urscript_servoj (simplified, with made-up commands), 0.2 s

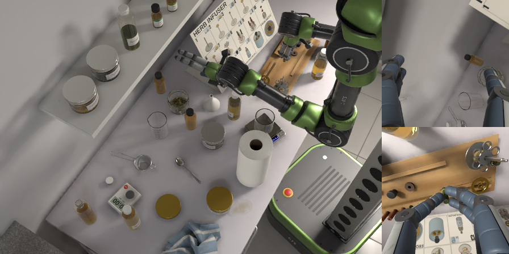R joints -32 3 90 -35 -104 -70, 438 -62 112, 4 8 -100, -14 99 7, 3, tips 0 -11 145, 12 8 146, -12 12 146. L joints 22 -10 122 21 -84 4, 550 335 305, 92 14 -36, -27 -43 -86, 126, tips 0 75 145, 12 -74 147, -12 -74 147. Torso joints 751. Base. Camera -200 951 1588, 39 -30 -87, -68 -74 -5
right: servoj([-0.5576, 0.0471, 1.5745, -0.6050, -1.8183, -1.2241])
right: rq_move(249)
right: set_thumb([0.000, -0.011, 0.145])
right: set_index([0.012, 0.008, 0.146])
right: set_middle([-0.012, 0.012, 0.146])
left: servoj([0.3812, -0.1821, 2.1224, 0.3690, -1.4625, 0.0617])
left: rq_move(0)
left: set_thumb([0.000, 0.075, 0.145])
left: set_index([0.012, -0.074, 0.147])
left: set_middle([-0.012, -0.074, 0.147])
set_torso([0.751])
set_base([0.000, 0.000, 0.0000])

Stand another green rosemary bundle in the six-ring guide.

right: servoj([-0.6907, -0.0108, 1.6709, -0.6145, -1.8110, -1.3094])
right: rq_move(255)
right: set_thumb([0.000, -0.009, 0.144])
right: set_middle([-0.012, 0.009, 0.145])
set_base([0.000, 0.000, -0.0001])
